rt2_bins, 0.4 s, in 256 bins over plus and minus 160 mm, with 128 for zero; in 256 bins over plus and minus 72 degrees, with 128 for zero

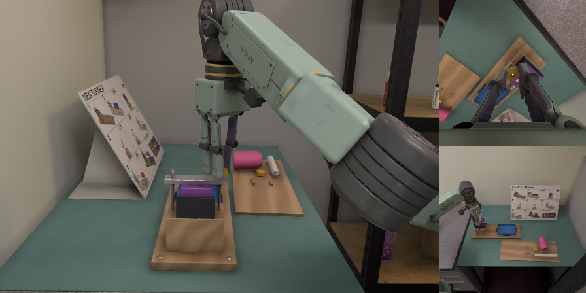R 670 -44 171, 0 0 -100, 69 72 0, 23. Base. Camera 636 628 392, 5 -96 -27, -100 -6 3

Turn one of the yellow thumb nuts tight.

0 128 129 128 128 128 128 182 128 128 128
